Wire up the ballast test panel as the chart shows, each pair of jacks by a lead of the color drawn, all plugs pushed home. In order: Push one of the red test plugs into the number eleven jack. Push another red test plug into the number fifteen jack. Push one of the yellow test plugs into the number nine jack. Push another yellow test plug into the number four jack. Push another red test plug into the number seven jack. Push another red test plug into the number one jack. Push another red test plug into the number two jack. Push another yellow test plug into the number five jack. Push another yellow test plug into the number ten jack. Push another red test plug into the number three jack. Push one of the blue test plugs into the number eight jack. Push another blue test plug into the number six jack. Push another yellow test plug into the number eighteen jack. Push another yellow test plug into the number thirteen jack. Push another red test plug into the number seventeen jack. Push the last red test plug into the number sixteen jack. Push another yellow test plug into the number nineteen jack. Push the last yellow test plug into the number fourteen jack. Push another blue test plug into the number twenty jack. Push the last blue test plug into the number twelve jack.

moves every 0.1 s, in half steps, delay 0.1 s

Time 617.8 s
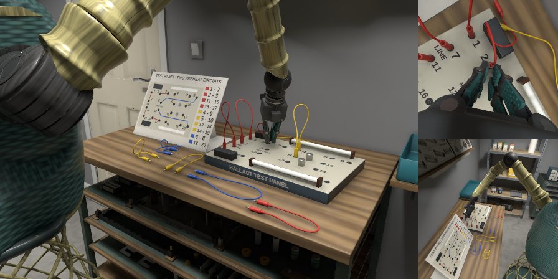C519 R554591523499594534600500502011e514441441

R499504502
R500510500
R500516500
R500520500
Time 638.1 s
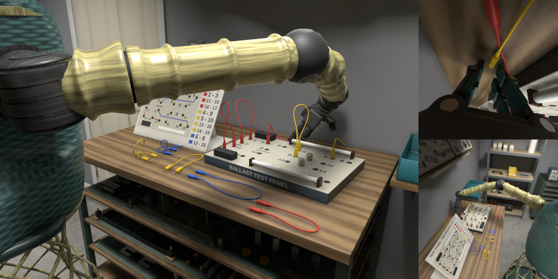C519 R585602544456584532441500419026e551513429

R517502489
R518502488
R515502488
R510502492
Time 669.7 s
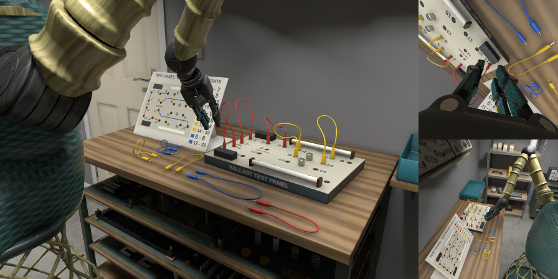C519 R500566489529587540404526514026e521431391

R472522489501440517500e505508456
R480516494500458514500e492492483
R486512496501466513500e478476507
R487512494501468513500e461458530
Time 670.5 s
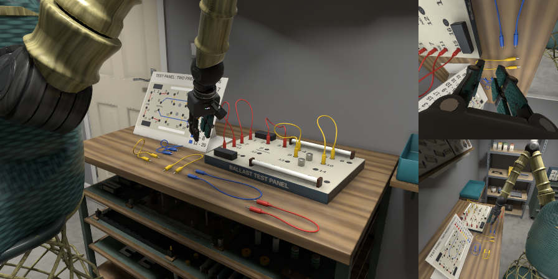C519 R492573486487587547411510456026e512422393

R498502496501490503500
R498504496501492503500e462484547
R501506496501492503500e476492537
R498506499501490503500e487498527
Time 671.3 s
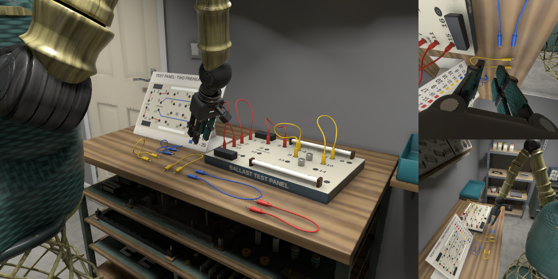C519 R491575485476586546417507444026e494413415

R496506499501490503500
R496504499501490503500
R498504499501490503500
R498504499501490503500
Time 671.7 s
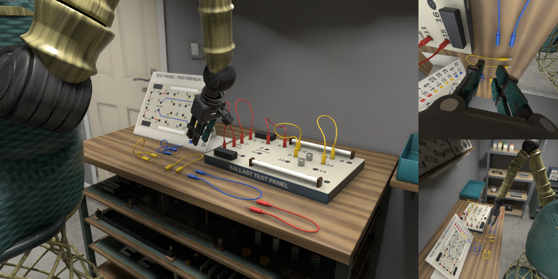C519 R490576485471585544421505439026e493414419

R497506501502490504500
R497516498503476509500
R499526494505460515500
R502528497504464512500
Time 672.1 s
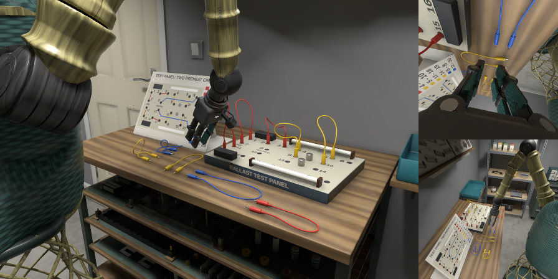C519 R490579484460582540432502427026e496417422

R501522498503476509500
R498510496502488504500e523518505
Re508506498
R499500502500500500500
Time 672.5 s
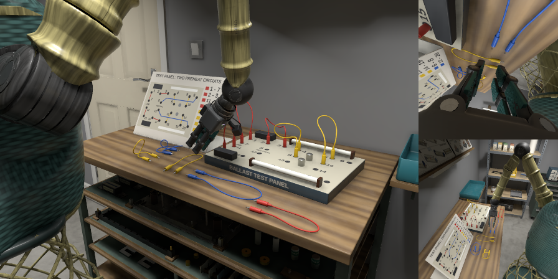C519 R490583483449579535444501417026e502423427

hold
hold
hold
R501514498e527516484
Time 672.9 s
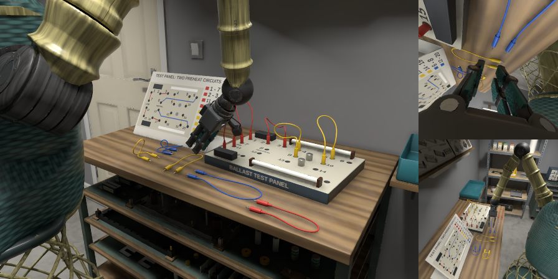C519 R490583484449579535444500417026e503423427

R503532499500502500500e555534474
R507546497e570548474
R509554497500504500500e576558471
R506552499e568558477
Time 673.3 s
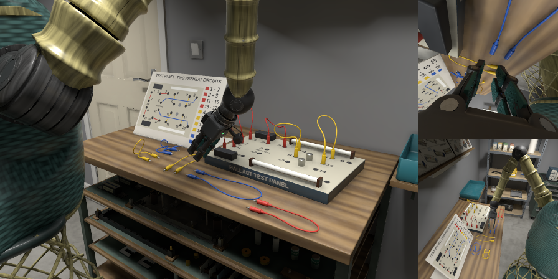C519 R491590483449579535443500418026e512430423

R503546499e556554480
R500538500e545546482
R498530499e535536487
R498520499e522524493
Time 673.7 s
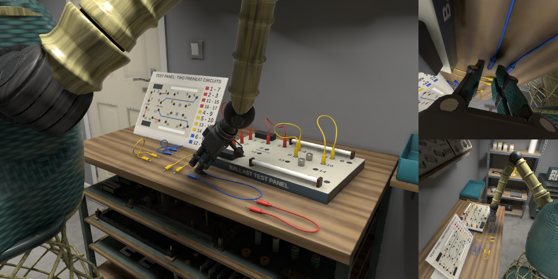C519 R492600483450579536442500418026e525441419

R499512502e511514498
Re506506499
hold
hold
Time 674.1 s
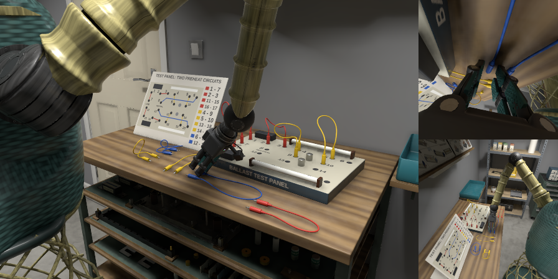C519 R492602483450579536442500419026e528444418

hold
hold
R501502498
R501498498500500500490
R502498497500500500474
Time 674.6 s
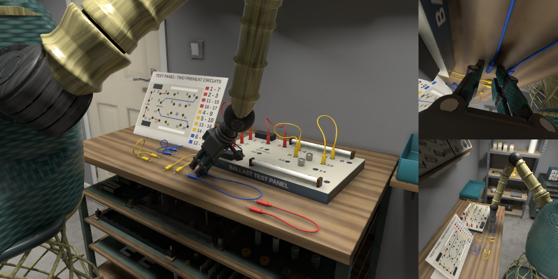C519 R492602483450579536442500419026e528444418

hold
hold
R499498502
Re514510478
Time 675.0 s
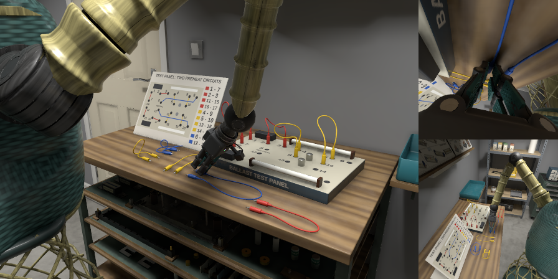C519 R492601483450579536442500419011e528444418

Re527520458
Re529524452
Re528524454
Re526524457
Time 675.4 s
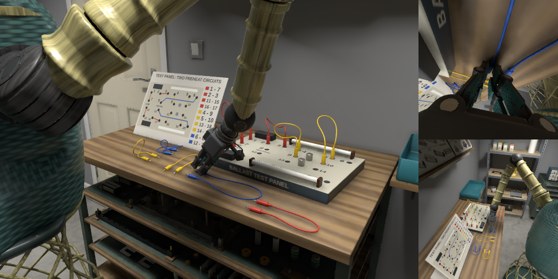C519 R492601483450579536442500419011e532447411

Re524524460
Re521524464
Re521524464
Re520524465
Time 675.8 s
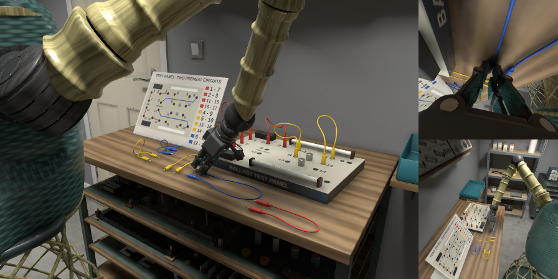C519 R492601483450579536442500419011e537452403

Re519524467
Re518526466
Re516526468
Re516526468
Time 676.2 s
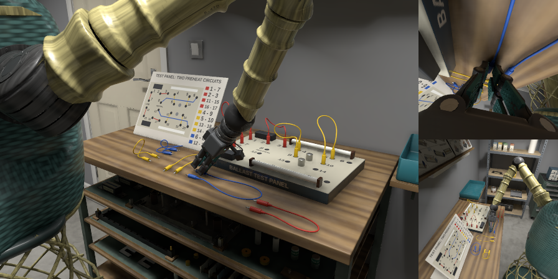C519 R492601483450579536442500419011e541458395

Re516526468
R498488499
R500470500500502500500
R503448507496516495500
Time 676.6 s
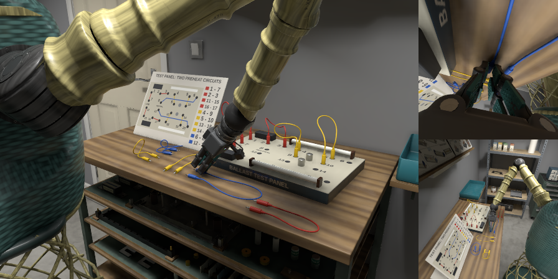C519 R492600483450579536442500419011e544462389

R507432512490534489500
R510432514485550486500
R512442515481558485500e393372557
R516450515480562487500e382380573
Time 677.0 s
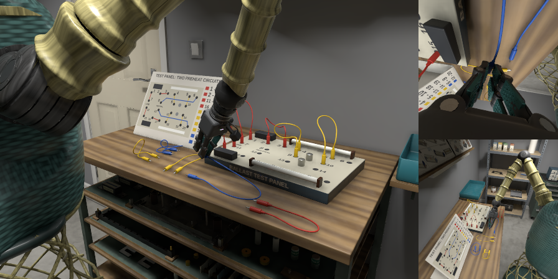C519 R494586485467585541421499439011e531442391

R518452517481560490500e370388585
R519454515479558491500e358398588
R518454517476560493500e351414589
R521450516474564495500e350428583
